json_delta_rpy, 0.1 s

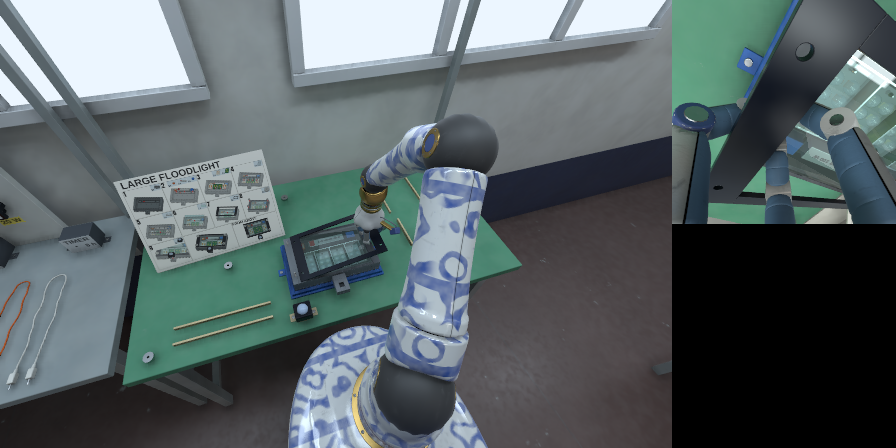R 507 -121 879, 1 1 -100, 0 100 1, 6, tips 0 -17 144, 5 -6 144, -5 -5 143. Base. Camera 14 128 1605, 61 -19 -77, -29 -96 0

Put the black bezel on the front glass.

{"arm": {"grip": 0.05, "thumb": {"thumb_x": 0.0, "thumb_y": -13.3, "thumb_z": 6.5}, "index": {"index_x": 13.6, "index_y": 8.1, "index_z": 15.0}, "middle": {"middle_x": -13.8, "middle_y": 8.0, "middle_z": 14.2}}}
